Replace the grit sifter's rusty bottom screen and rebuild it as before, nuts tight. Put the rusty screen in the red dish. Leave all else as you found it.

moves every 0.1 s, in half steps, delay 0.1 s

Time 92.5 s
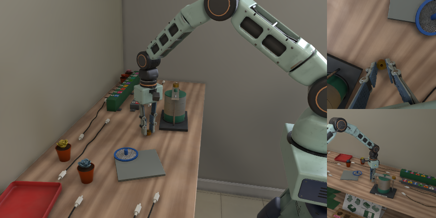C524 R487630494500600500422500437026e540508448

hold
hold
R500502500500500500520
R500500500
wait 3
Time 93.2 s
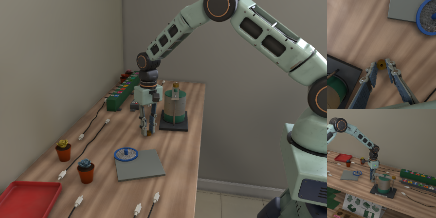C524 R487630494500600500422500438026e540508448

hold
hold
hold
hold
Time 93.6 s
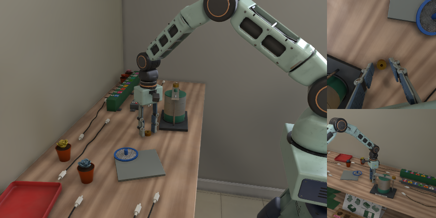C524 R487630494500600500422500438046e540508448

hold
R501470502500510500500
R502438506500522500500
R507416512500530500503
R511408519500536500503e519464479
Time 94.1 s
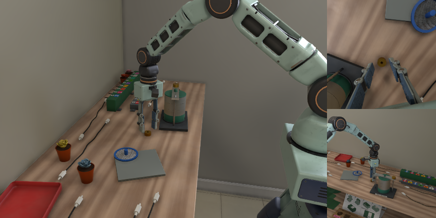C524 R487621495500600500416500446046e543502445

R514404523500536500503
R515408524499536498500
R517410530499536498500
R518414534499536498500
